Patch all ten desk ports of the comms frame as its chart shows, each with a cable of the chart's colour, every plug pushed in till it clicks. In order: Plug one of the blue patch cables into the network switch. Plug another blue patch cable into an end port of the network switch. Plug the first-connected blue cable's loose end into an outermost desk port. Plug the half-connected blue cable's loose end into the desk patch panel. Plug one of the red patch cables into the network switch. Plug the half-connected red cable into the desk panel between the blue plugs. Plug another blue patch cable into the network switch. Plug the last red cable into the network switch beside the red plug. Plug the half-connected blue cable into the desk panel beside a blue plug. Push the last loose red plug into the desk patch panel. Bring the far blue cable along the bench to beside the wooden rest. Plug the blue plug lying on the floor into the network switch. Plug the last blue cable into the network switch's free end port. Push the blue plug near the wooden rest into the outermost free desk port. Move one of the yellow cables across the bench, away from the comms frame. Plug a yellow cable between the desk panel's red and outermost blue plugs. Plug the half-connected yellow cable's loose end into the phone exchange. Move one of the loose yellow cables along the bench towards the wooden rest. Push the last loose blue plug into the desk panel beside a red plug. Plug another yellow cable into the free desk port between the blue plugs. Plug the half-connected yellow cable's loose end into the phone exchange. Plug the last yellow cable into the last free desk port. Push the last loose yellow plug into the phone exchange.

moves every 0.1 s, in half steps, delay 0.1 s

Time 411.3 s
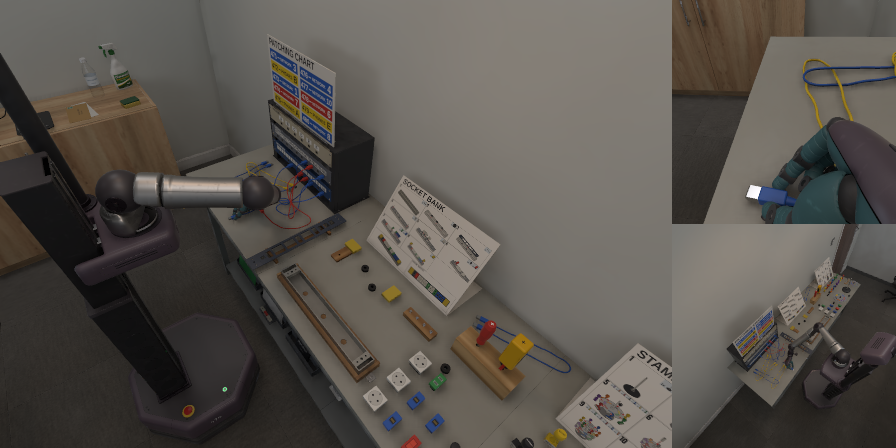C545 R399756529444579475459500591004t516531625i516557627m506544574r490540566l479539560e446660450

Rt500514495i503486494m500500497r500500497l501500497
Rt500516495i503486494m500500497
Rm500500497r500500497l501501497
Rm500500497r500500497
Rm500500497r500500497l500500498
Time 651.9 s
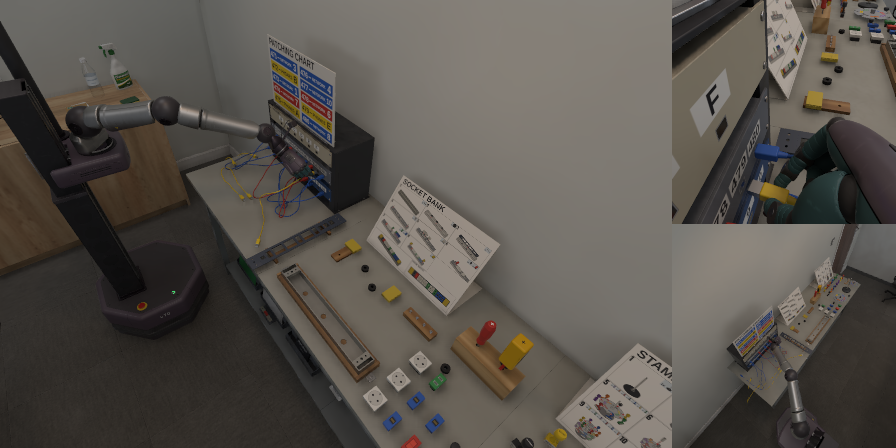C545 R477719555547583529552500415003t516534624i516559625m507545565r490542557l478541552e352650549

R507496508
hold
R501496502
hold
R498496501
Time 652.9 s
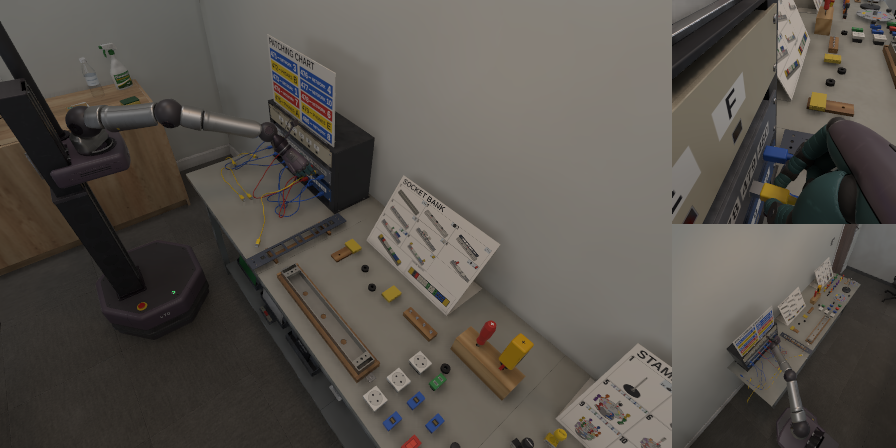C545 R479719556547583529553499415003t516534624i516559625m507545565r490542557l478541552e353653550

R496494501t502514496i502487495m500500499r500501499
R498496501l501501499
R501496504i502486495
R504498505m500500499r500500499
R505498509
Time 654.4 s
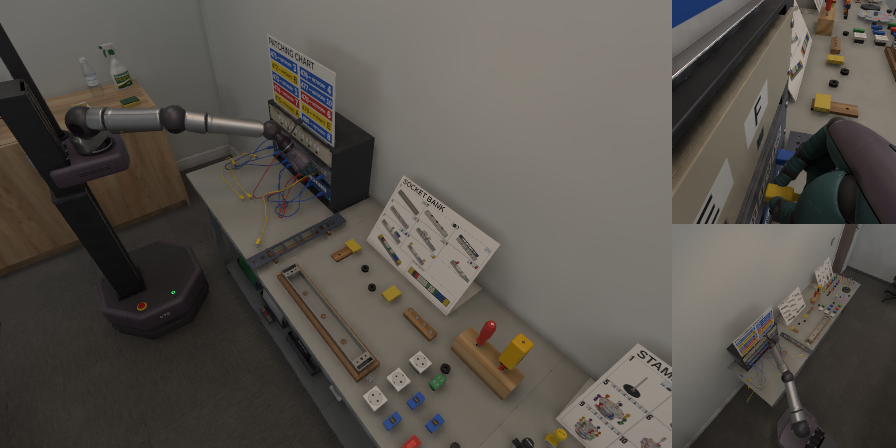C545 R482719558547584528552499414000t512537623i516559625m507545563r490543556l478542551e354661555

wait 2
R500500506t504514495i503483494
R498500499500500500500t501500500i500499500
Rt500498500i500502500
R496496499t501496500i500504500
R484478494500502500500t502492500i500507499m500500502r500499502l500499501
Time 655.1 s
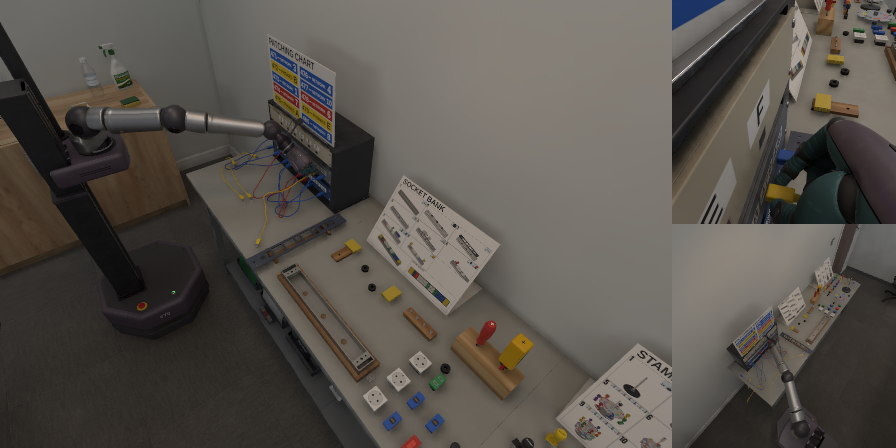C545 R482719559547584528552499414002t511536623i515562626m507545563r490543556l478542551e354661556

R468456482500504500500t503491501i500506499m500500504r500500504l501497503
R446444472500516500500t502494501i499503500m500499504r500499504l500499504
R430448466500526500500t502497501m500499508r500497504l500499503e469378486
R426464469502536499500i500499500m500498505r500498504
R428482469502542499500m500499504r500499505l500500503
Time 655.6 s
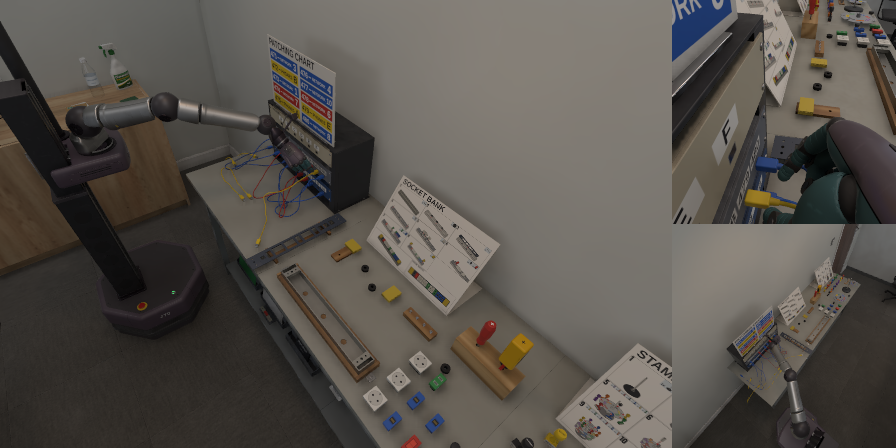C545 R475711555549583524545499411015t514527624i515569625m507544569r490541561l478540555e351644550

R433494472500546500500i500499500m499500502
R436498475500546500500l500500503
R437496477499546498500m500501502
R439498476499546498500
R439498476499546498500l501500501
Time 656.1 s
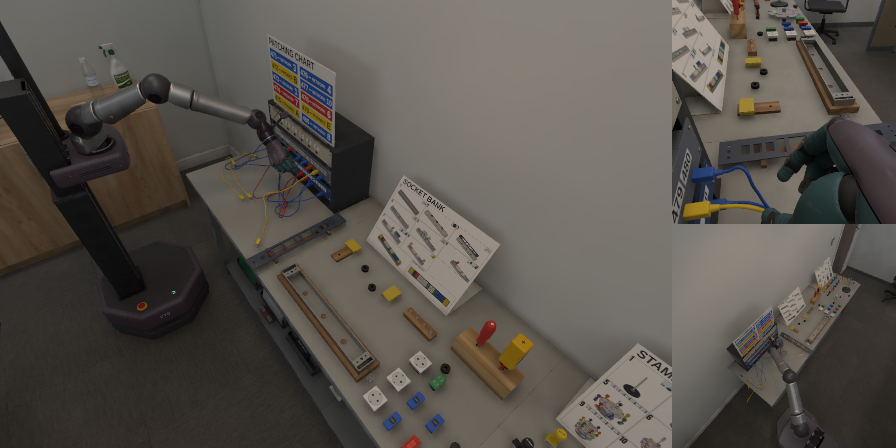C545 R461709548556583508514500401014t515526624i515568625m506543573r490540566l478540559e347632554

R439498476500546500500
R438498474500546500500
R439498476500546500500
R439500476500546500500
R441500476500546500500
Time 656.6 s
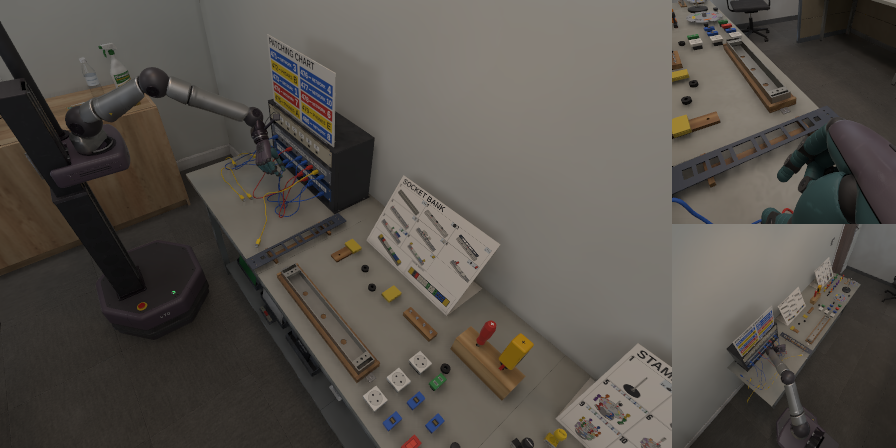C545 R447709541556582487477500403015t515526624i515568625m507543574r490540566l479540559e345628558

R440498474500546500500
R443498475498546499500
R443498475498546499500
R443498475498546501500
R442500473500546500500
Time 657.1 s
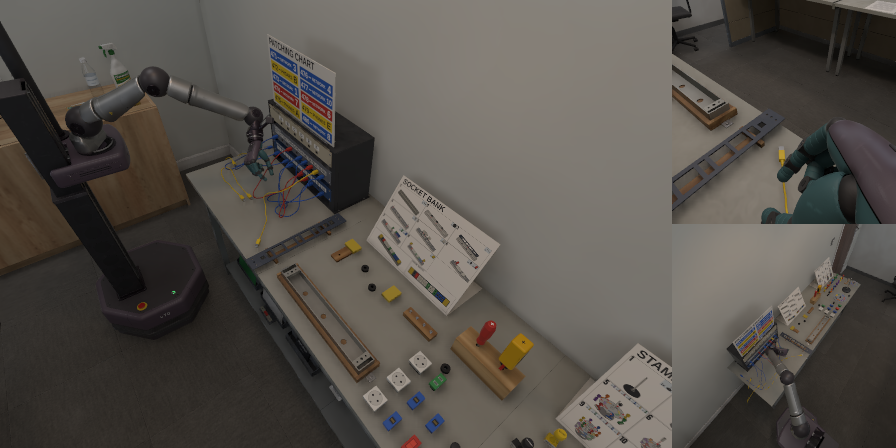C545 R436709535550581470449500414015t515526624i515568625m507543574r490540566l479540559e346629559

R442500473500546500500
R442498473499546498500
R442498473499546498500
R444498473499546498500
R444498473500546500500
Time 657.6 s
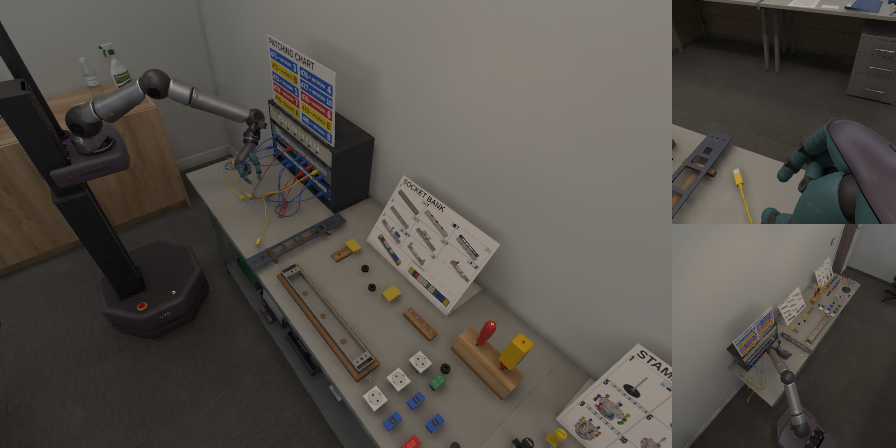C545 R423709529537581454423500437015t515526624i515568625m507543574r490540566l479540559e346630557

R444498473498546501500
R443498471498546501500
R443498471498546501500
R443498471500544500500e503506482
R445498470500544500500
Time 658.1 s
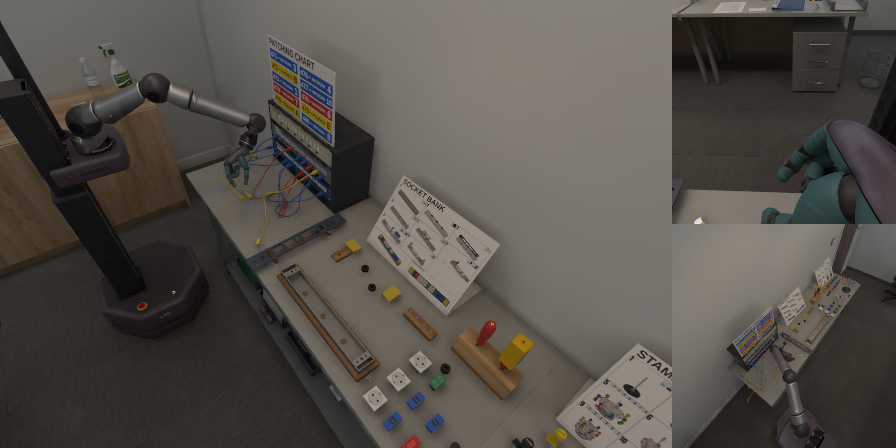C545 R411709522520580444406500466015t515526624i515568625m507543574r490540566l479540559e347632553

R448498471498542501500
R451498475498540501500
R456498477498536501500
R461498480500530500500
R468498482500526500500
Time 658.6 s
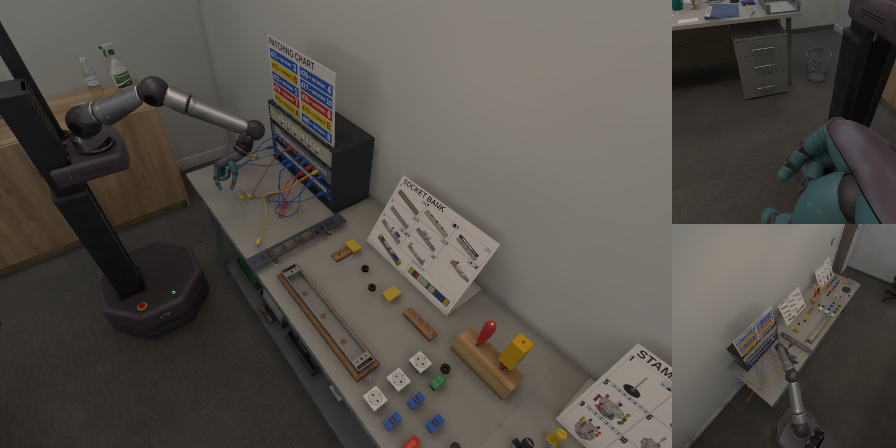C545 R400708516502580440400500497015t515526624i515568625m507543574r490540566l479540559e347633549

R473498485500520500500
R480498489500516500500
R486498494
hold
hold
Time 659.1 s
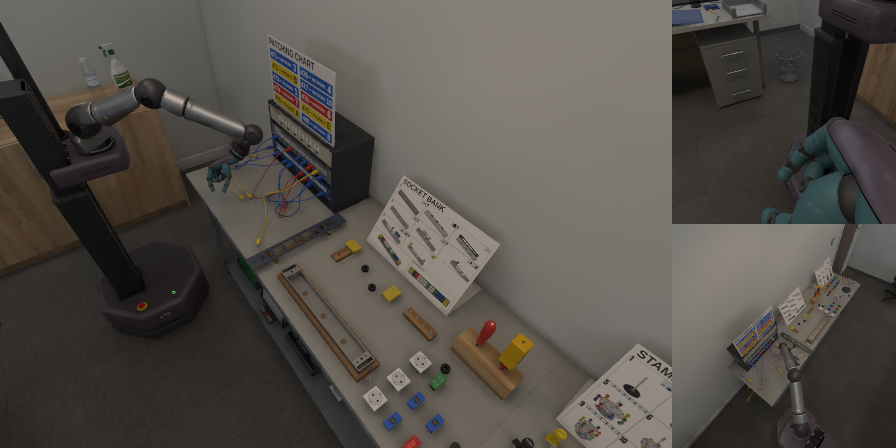C545 R394708513493580440401500511015t515526624i515568625m507543574r490540566l479540559e346633545

hold
B500499500
B501492500
B502478500
B503462499
R502504493500500500500 B504449499
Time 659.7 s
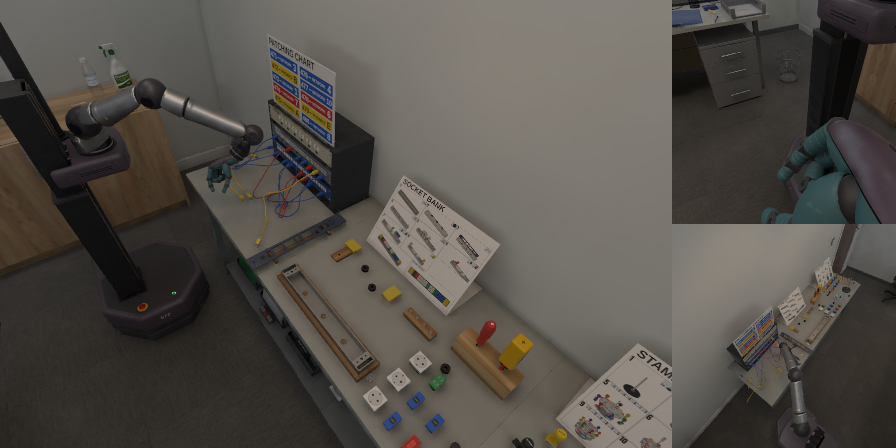C545 R396708512493580440401500512015t515526624i515568625m507543574r490540566l479540559e349632542

B505441499
R499500498 B506438499
B505441499
B505448499
B504459499
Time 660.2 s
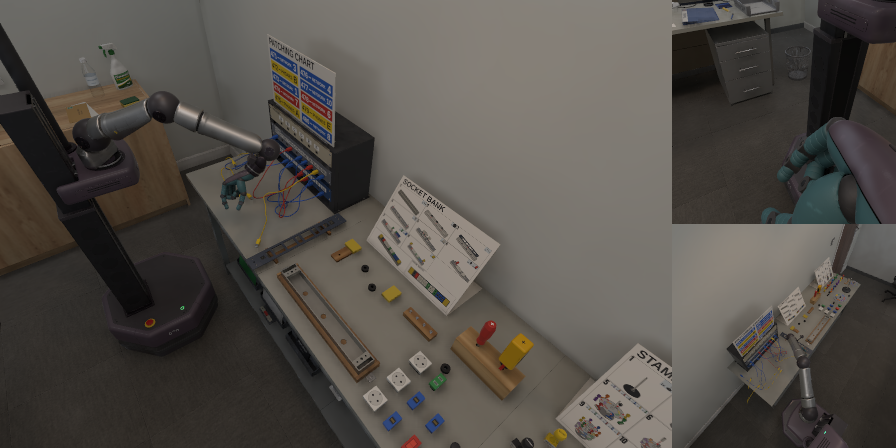C545 R414709487492580440401500512015t515526624i515568625m507543574r490540566l479540559e367632519

B503474499
B501489500
hold
hold
hold
